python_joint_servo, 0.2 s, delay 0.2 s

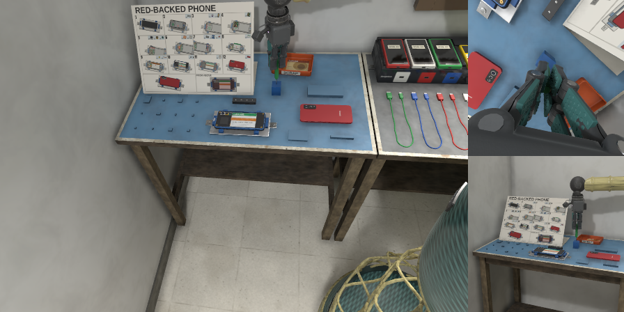R joints 91 46 88 96 90 89 -8, 792 -230 951, 0 0 -100, 85 -53 0, 6. Torso joints 642. Base. Camera 271 425 1585, 46 -37 -81, -72 -69 -9
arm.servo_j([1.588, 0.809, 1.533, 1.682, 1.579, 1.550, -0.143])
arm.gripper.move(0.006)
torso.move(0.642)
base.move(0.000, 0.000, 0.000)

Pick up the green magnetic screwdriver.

arm.servo_j([1.606, 0.805, 1.570, 1.680, 1.595, 1.600, -0.142])
arm.gripper.move(0.000)
torso.move(0.647)
